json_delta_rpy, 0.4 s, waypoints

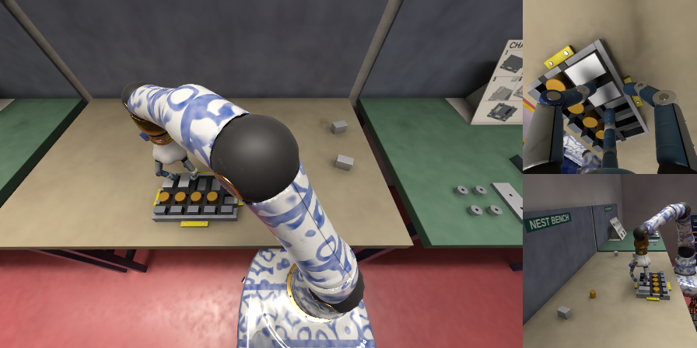R 359 394 926, -1 0 -100, 52 -85 -1, 45, tips 0 -31 146, 27 16 146, -26 15 146. Base. Head 0 55. Camera 12 151 1416, 57 0 -82, 0 -100 0

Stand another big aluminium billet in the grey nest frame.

{"arm": {"position": {"x": 84.6, "y": -127.6, "z": 27.7}, "rotation": {"roll": -0.6, "pitch": 0.0, "yaw": 17.4}, "grip": 0.34, "thumb": {"thumb_x": 0.0, "thumb_y": -0.1, "thumb_z": 0.0}, "index": {"index_x": 0.2, "index_y": 0.3, "index_z": -0.1}, "middle": {"middle_x": -1.6, "middle_y": 1.4, "middle_z": 0.5}}, "base": {"forward": 0.0, "left": -0.2, "turn_left": 0.0}, "head": {"pan": -0.1, "tilt": -0.1}}
